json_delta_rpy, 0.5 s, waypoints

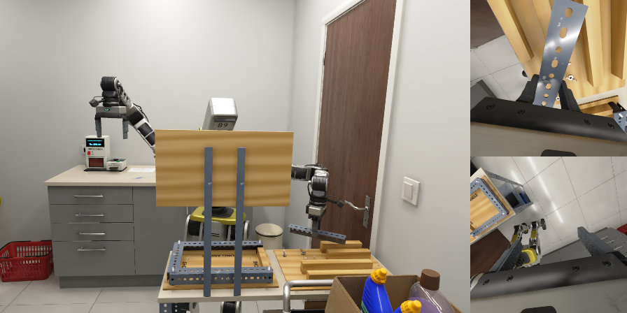R 344 -359 479, 0 0 -100, 0 -100 0, 110. L 250 498 109, 0 1 -100, 96 -28 0, 40. Base. Camera 1503 411 631, -96 -20 -17, -21 98 3

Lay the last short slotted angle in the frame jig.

{"right": {"position": {"x": 0.0, "y": -0.3, "z": -0.1}, "rotation": {"roll": 0.1, "pitch": 0.0, "yaw": 0.0}}, "left": {"position": {"x": 77.4, "y": -115.2, "z": -0.1}, "rotation": {"roll": -0.4, "pitch": -0.1, "yaw": -33.2}, "grip": 0.27}, "base": {"forward": -0.1, "left": 0.0, "turn_left": 0.0}}
